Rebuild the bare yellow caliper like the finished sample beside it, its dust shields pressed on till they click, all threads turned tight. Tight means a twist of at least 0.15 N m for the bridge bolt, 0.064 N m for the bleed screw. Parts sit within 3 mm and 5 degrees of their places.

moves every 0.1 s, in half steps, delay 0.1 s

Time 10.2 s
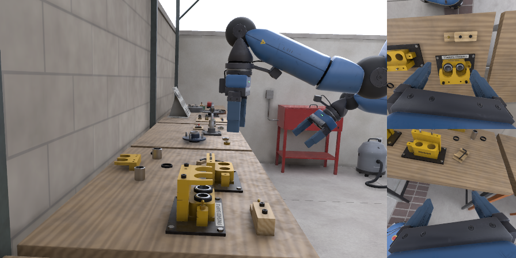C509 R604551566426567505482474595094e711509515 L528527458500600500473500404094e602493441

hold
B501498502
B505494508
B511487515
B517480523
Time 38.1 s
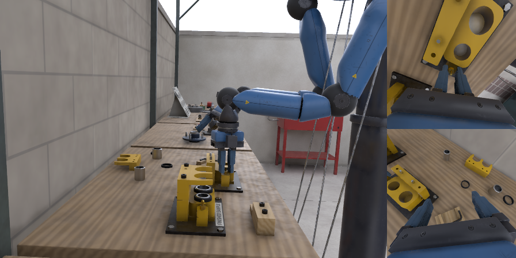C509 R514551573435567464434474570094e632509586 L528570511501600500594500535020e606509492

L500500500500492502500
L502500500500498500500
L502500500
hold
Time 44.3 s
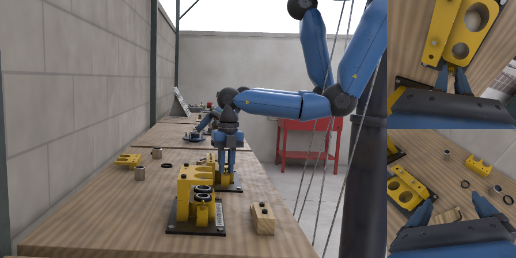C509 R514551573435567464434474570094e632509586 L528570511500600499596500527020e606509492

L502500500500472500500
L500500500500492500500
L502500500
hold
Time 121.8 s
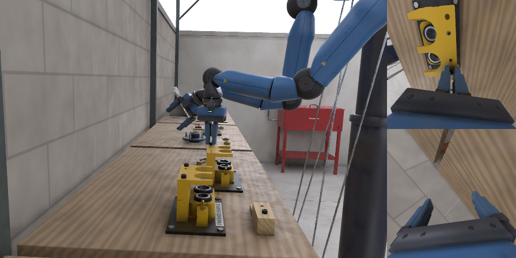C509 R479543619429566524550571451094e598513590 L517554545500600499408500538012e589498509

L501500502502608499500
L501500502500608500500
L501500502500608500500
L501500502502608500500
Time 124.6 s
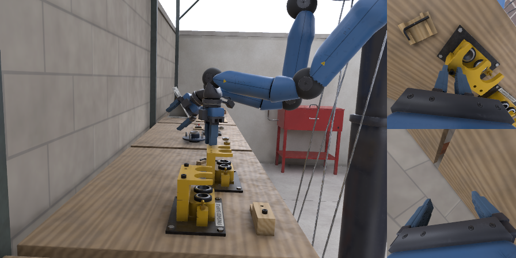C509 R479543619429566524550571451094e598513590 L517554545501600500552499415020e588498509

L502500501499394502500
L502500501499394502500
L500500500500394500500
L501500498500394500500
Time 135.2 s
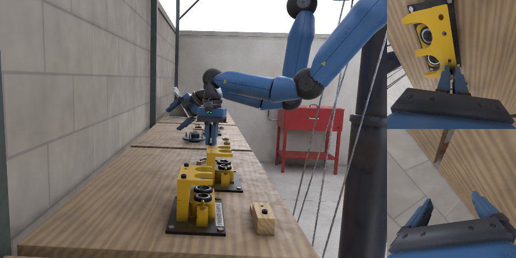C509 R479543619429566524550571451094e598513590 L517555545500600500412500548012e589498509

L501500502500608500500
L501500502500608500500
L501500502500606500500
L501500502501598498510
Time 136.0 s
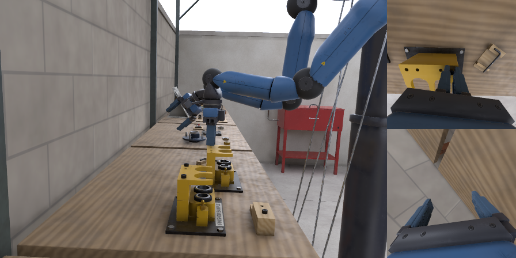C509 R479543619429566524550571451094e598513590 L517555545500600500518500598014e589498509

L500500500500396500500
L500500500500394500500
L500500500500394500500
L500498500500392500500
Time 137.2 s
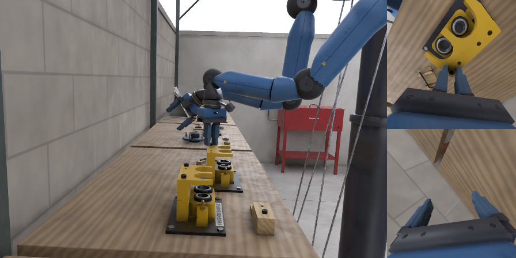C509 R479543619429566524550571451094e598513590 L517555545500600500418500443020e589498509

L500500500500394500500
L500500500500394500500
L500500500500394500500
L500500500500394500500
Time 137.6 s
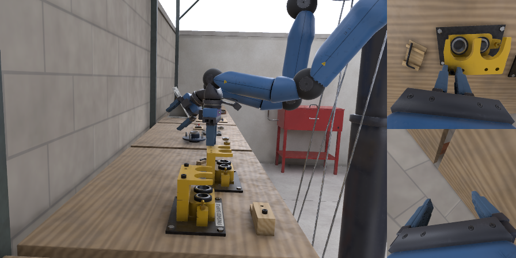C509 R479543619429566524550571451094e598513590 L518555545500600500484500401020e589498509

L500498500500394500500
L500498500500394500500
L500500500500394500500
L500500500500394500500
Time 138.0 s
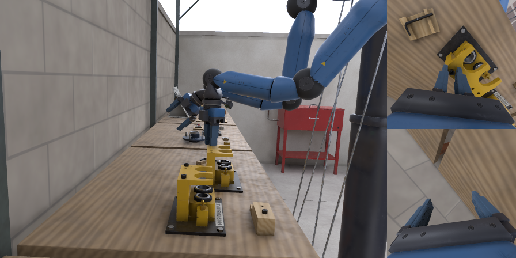C509 R479543619429566524550571451094e598513590 L517555545500600500561500421020e589498509

L500498500500394500500
L502500501500394500500
L502500501500394500500
L500500500500394500500
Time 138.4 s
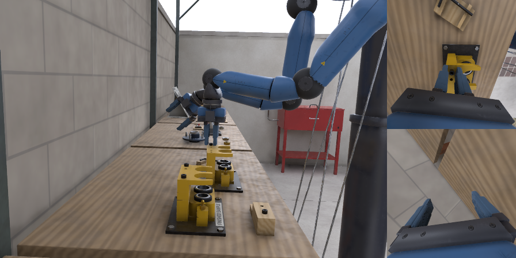C509 R479543619429566524550571451094e598513590 L517555545500600500599499489020e588498509

L500498500500394500500
L500498500500400500480
L501500498500434500500
L501500498500472500500
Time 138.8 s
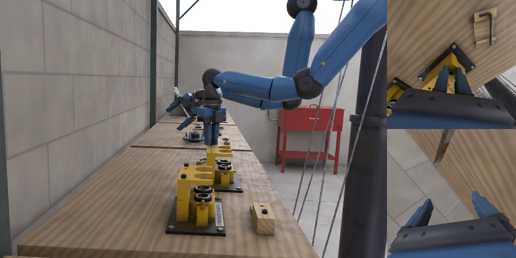C509 R479543619429566524550571451094e598513590 L517555545501600500577499563020e588498509

L500500500499492502500
hold
L502500501500500500500
hold
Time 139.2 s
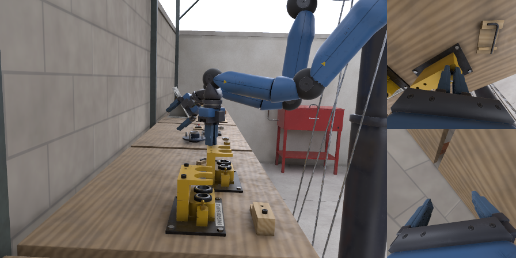C509 R479543619429566524550571451094e598513590 L517555545500600500568500573012e589498509

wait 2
L502500501500546500500
L502500501500592500500
L502500501500606500500
L502500501500606500500
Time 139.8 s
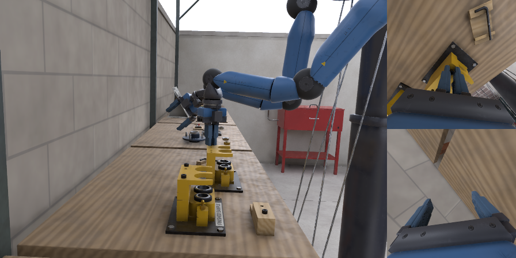C509 R479543619429566524550571451094e598513590 L517555545500600500593500536012e589498509

L502500501500608500500
L500500500500608500500
L500500500500608500500
L499500502500608500500
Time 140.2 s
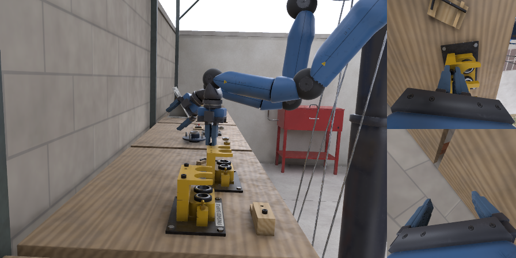C509 R479543619429566524550571451094e598513590 L518555545500600500590500457012e589498509

L499500502500608500500
L499500502500608500500
L499500502500608500500
L499500502500608500500
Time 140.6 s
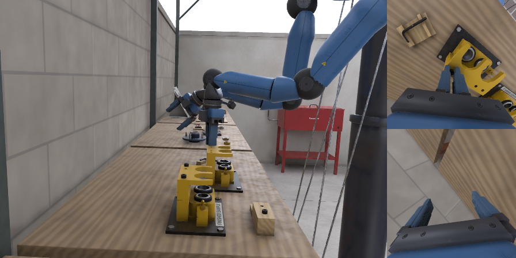C509 R479543619429566524550571451094e598513590 L518555545500600500529500404012e589498509

L499500502500608500500
L499500502500608500500
L499500502500606500500
L499500502500606500500
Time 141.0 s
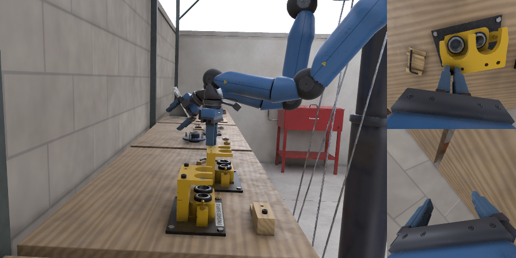C509 R479543619429566524550571451094e598513590 L518555545500600500450500413012e589498509

L499500502500608500500
L499500502500608500500
L499500502500608500500
L501500502500608500500
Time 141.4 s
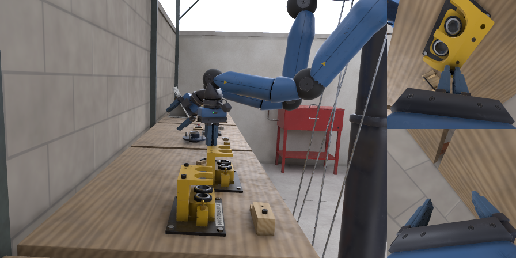C509 R479543619429566524550571451094e598513590 L518555545500600500403500478012e589498509

L501500502501608498500
L501500502501608498500
L501500502500608500500
L501500502500608500500
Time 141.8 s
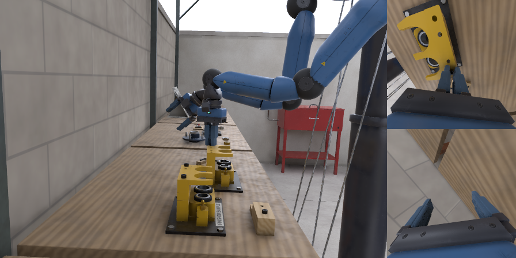C509 R479543619429566524550571451094e598513590 L517555545500600500417501556012e589498509

L501500502500608500500
L501500502501608498500
L501500502501608498500
L501500502502600501510
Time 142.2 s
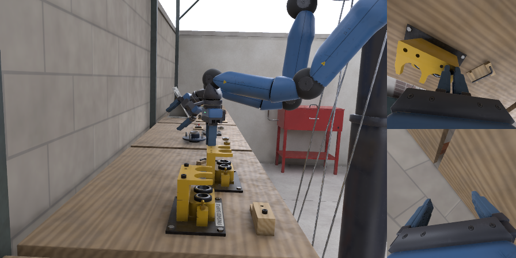C509 R479543619429566524550571451094e598513590 L517555545500600499485501599012e588498509

L501500502502556501508
L501500502500506500500
L500498500500454500500
L500498500500414500500
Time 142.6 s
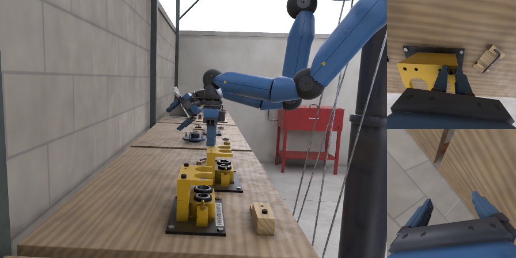C509 R479543619429566524550571451094e598513590 L518556545500600499513500599020e589498509

L500498500500398500500
L500500500500396500500
L500500500500396500500
L500498500500396500500
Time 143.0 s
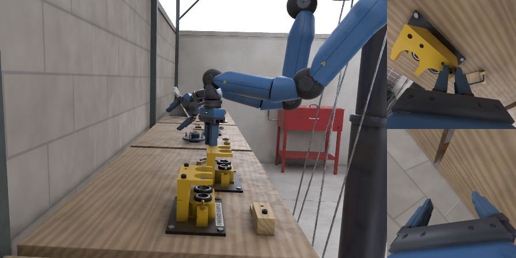C509 R479543619429566524550571451094e598513590 L518555545500600500441500581020e589498509

L500498500500396500500
L501500498500396500500
L501500498500396500500
L500498500500398500500
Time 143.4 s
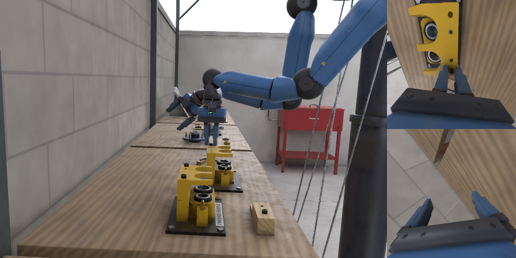C509 R479543619429566524550571451094e598513590 L517555545500600500401500514020e589498509

L500498500500398500500
L502498501500396500500
L502500501498396499500
L500500500498396499500
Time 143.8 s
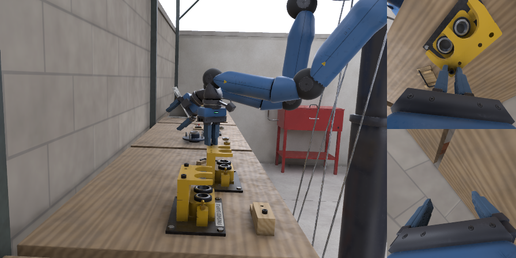C509 R479543619429566524550571451094e598513590 L518555545500600500420500440020e589498509

L500498500500396500500
L500500500500396500500
L500500500500396500500
L500498500500396500500
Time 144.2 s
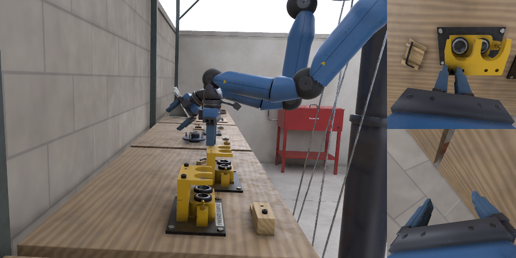C509 R479543619429566524550571451094e598513590 L517555545501600500487500401020e588498509

L500498500500396500500
L500500500500398500500
L502500501500396500500
L502498499500396500500
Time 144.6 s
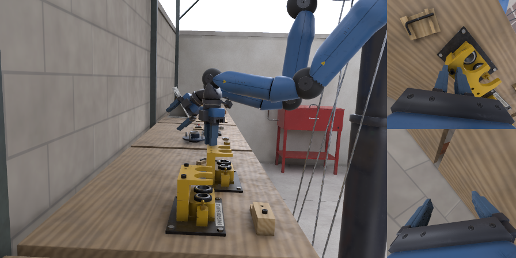C509 R479543619429566524550571451094e598513590 L517555545501600500562500421020e588498509

L500498500499396502500
L500500500500398500500
L500500500500396500500
L500498500500402500480
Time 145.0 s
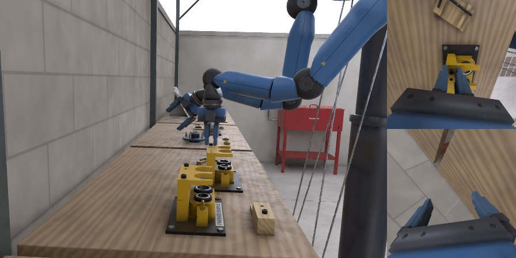C509 R479543619429566524550571451094e598513590 L518555545500600500599500489020e589498509

L500498500500436500500
L500500500500472500500
hold
hold
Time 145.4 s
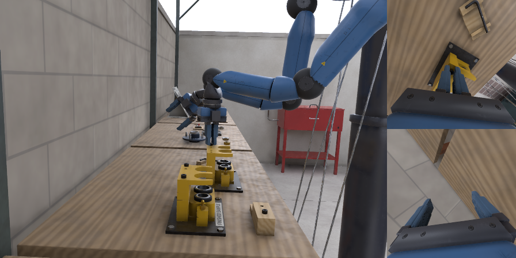C509 R479543619429566524550571451094e598513590 L517555545500600500596500529012e588498509

L502500501500500500500
hold
hold
L502500501500544500500
L502500501500588500500
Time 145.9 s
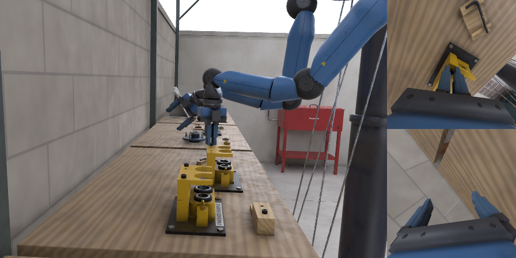C509 R478543619429566524550571451094e598513590 L517555545500600500597500525012e589498509

L500500500500604500500
L500500500500604500500
L500500500500604500500
L500500500500604500500
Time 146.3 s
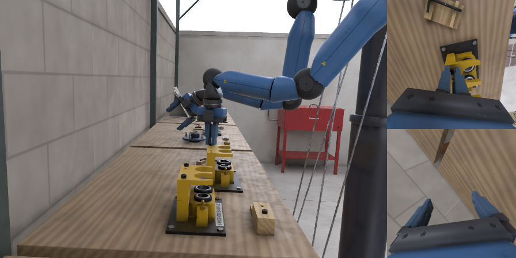C509 R479543619429566524550571451094e598513590 L518555545500600500586500449012e589498509

L500500500500604500500
L500500500500604500500
L498500501500604500500
L498500501500604500500
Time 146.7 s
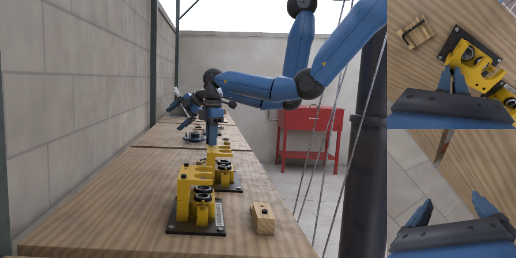C509 R479543619429566524550571451094e598513590 L518555545500600500524500403012e589498509

L498500501500604500500
L498500501500604500500
L499500502500604500500
L499500504502604501500
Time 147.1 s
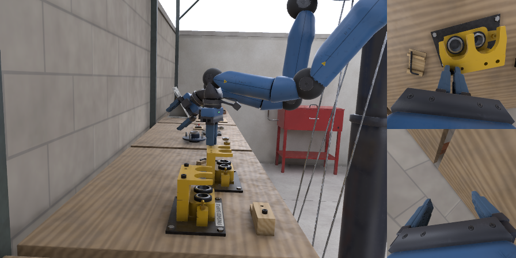C509 R479543619429566524550571451094e598513590 L518555545500600499448500415012e589498509

L499500504502604501500
L499500504500604500500
L499500502500604500500
L501500502500598500500
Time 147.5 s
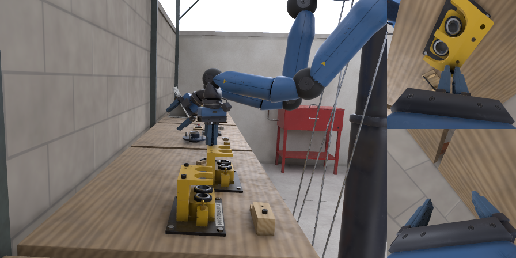C509 R479543619429566524550571451094e598513590 L517555545500600500403500477012e588498509

L502500500500562500500
L500500500500522500500
hold
hold
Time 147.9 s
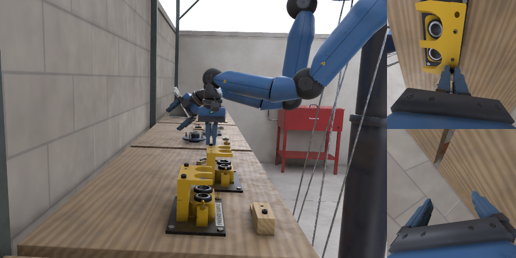C509 R479543619429566524550571451094e598513590 L518555545500600500401500514012e589498509

L500500498500540500500
L500500498500572500500
L500500500500550500500
L500500500500516500500
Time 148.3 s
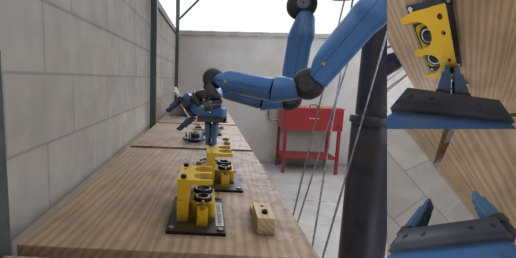C509 R479543619429566524550571451094e598513590 L518555545500600500410500544011e589498509

hold
hold
L500500500500540500500
L500500500500572500500
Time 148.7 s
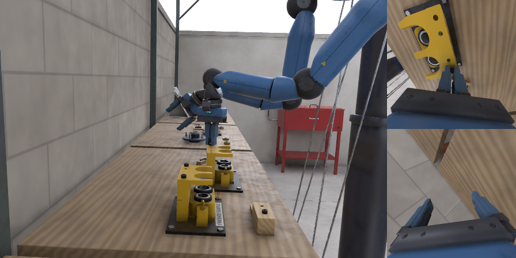C509 R479543619429566524550571451094e598513590 L518555545500600500413500550011e589498509

L500500500500554500500
hold
hold
hold
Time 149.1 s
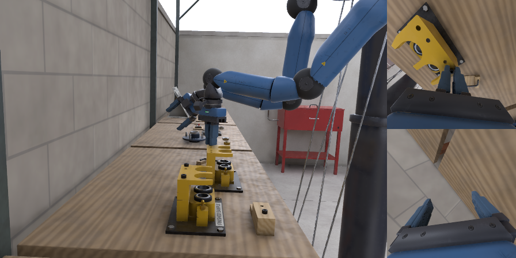C509 R479543619429566524550571451094e598513590 L518555545500600499433500574012e589498509

hold
L499500502500502500510
L499500502500502500509
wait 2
L500500500
hold
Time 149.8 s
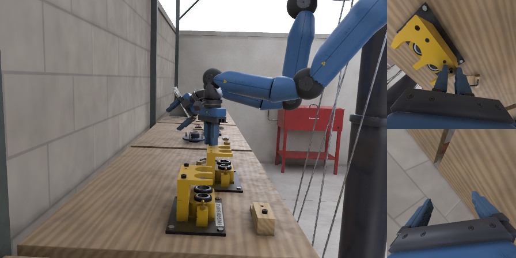C509 R479543619429566524550571451094e598513590 L517555545500600499433500574021e589498509

hold
L501498498
L500496500
L500488500
L501478496500498500505
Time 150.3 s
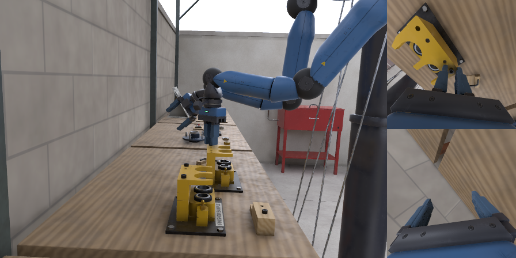C509 R479543619429566524550571451094e598513590 L517554545500600500433500575021e589498509

L506464479500488500500
L511452457500474500500
L515452434500456500500
L520462416500442500500
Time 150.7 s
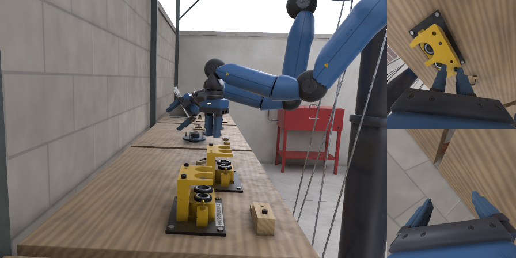C509 R479543619429566524550571451094e598513590 L519546539500600500423500564026e590499506

L520480406501436498500
L521496402501434498500
R500500500500502500500 L523510403498432499500
L523520405498432499500
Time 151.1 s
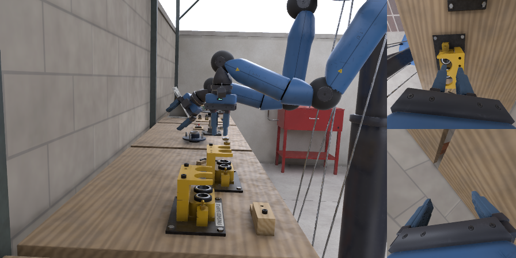C509 R479543619429566524550571451094e598513590 L524542518500600500402500520026e596505497

L520524406500432500500
L520524406500430500500
L522524407498430499500
L520524406498430499500
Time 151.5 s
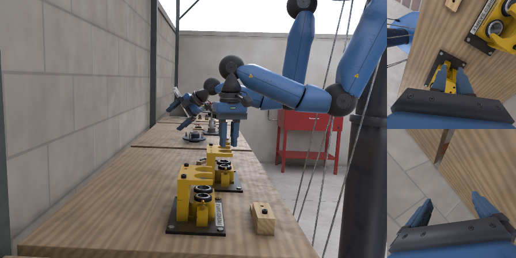C509 R479543619429566524550571451094e598513590 L529547497500600501406500467026e605509489

L521524404500428500500
L521524404500426500500
L520524406498426499500
L522524407498426499500
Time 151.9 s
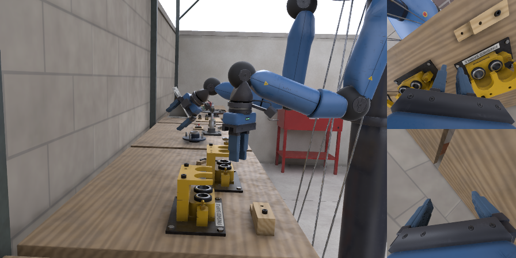C509 R479543619429566524550571451094e598513590 L533553476500600501438501422026e611510484

L522524407498428499500
L520524406498428499500
L520524406500426500500
L520522408500426500500
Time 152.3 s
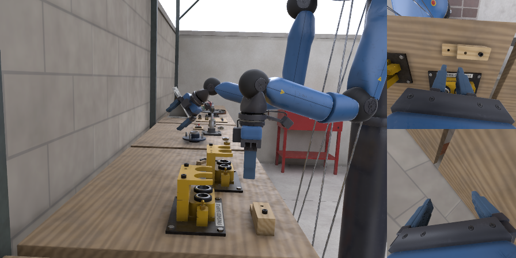C509 R479543619429566524550571451094e598513590 L538558455500600500489500401026e613511479

L521524412498432499500
L518524424498442499500
L511528451498464499500
L506532479498486499500
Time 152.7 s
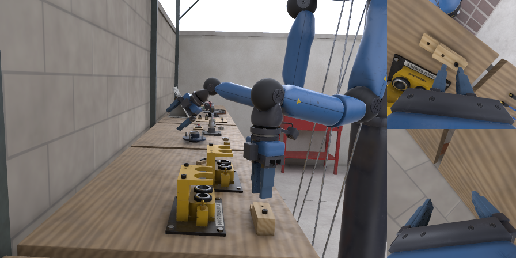C509 R479543619429566524550571451094e598513590 L542564437500600501537500407026e613510475

L502520494500496500500
L500506500
hold
L500500500
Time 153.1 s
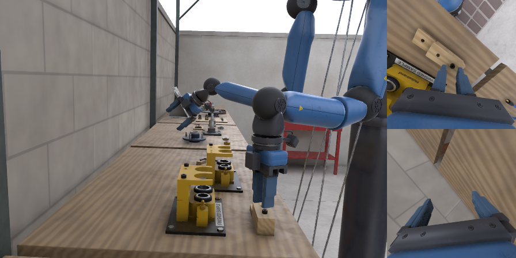C509 R479543619429566524550571451094e598513590 L543568435500600501540500408026e612510474

hold
hold
L504510499498500501500
L508522500
L508524502
